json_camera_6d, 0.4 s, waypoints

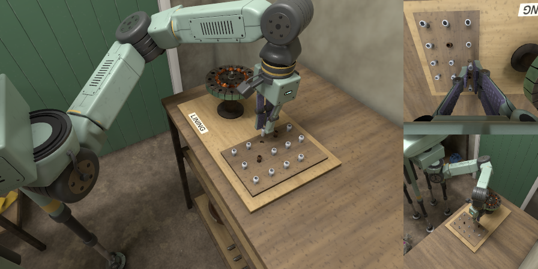R 156 -25 587, 6 69 72, -42 -64 64, 10. Base. Camera 501, -6 -68 -73
{"arm": {"position": [0.156, -0.025, 0.587], "rotation": [-0.906, 0.340, -0.253, -0.421, -0.642, 0.641], "gripper": 0.010}, "base": [0.000, 0.000, 0.000]}

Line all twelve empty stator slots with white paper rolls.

{"arm": {"position": [0.141, -0.111, 0.568], "rotation": [-0.905, 0.341, -0.253, -0.421, -0.643, 0.640], "gripper": 0.007}, "base": [0.000, 0.000, 0.000]}
